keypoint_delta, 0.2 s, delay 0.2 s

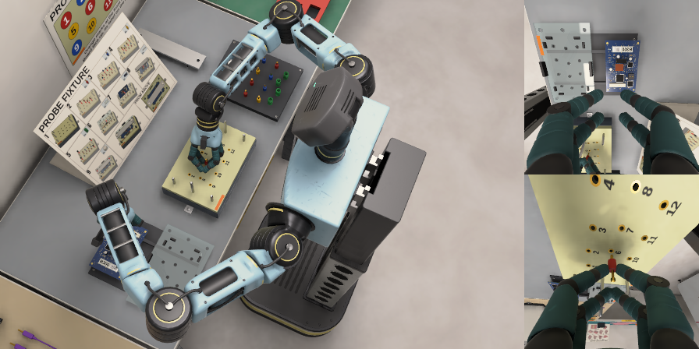R -101 1582 638, -8 87 -49, 98 -1 -18, 6, tips 19 -10 131, 19 12 131, -19 5 130, -19 -5 130. L -297 1493 431, 0 100 0, -90 0 43, 22, tips 19 19 131, 19 -19 131, -19 -19 131, -19 19 131. Base. Camera 1672, 4 93 36, 100 -4 0

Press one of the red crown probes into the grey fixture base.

R501501501504499500494499502t500513494i500475487m500482489r500518489 L500500500496500502504500498t500500500i500500500m500500500r500500500 B500500500
